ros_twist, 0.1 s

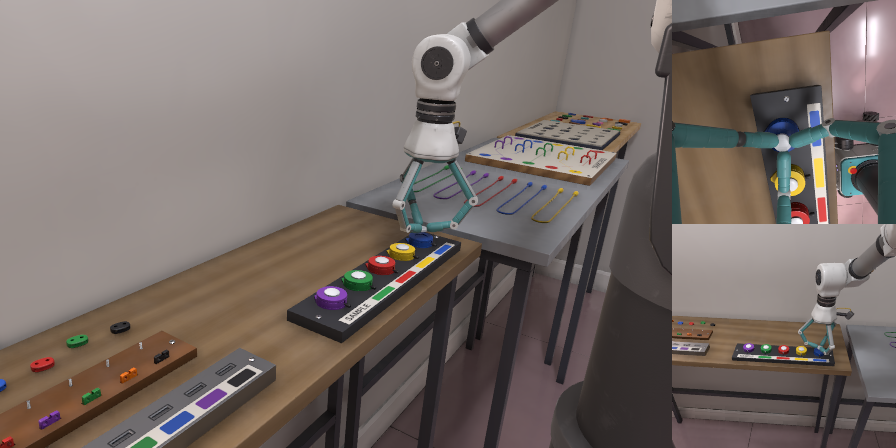R 381 -476 20, 0 0 -100, -80 61 0, 13, tips 0 -13 166, 11 7 167, -11 6 167. Base. Camera 21 338 374, 51 -78 -35, -82 -56 6

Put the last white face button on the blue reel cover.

twist: {linear: {x: 0.000, y: -0.001, z: -0.017}, angular: {x: 0.00, y: 0.00, z: 0.00}}
gripper: {position: 0.000}
thumb: {thumb_x: 0.000, thumb_y: 0.000, thumb_z: 0.000}
index: {index_x: 0.010, index_y: 0.004, index_z: 0.006}
middle: {middle_x: -0.010, middle_y: 0.004, middle_z: 0.010}
cmd_vel: {linear: {x: 0.000, y: 0.000}, angular: {z: 0.00}}
